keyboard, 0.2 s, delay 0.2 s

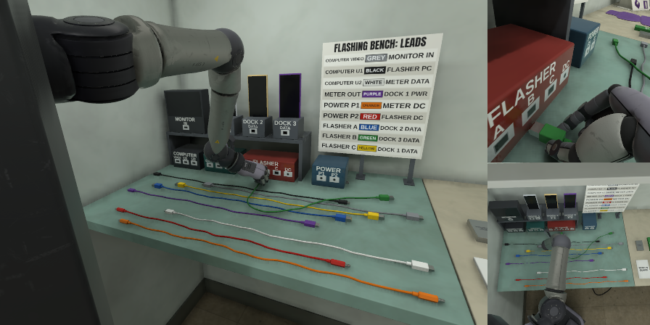R 44 351 834, 24 78 58, 92 0 -39, 3, tips 13 28 104, 13 49 105, 5 37 58, -8 34 52. Base. Camera 362, -2 33 95, 100 5 0

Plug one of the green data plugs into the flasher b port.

> r9 x3 thumb -1 -6 2 index -1 6 2 ring 0 0 -1
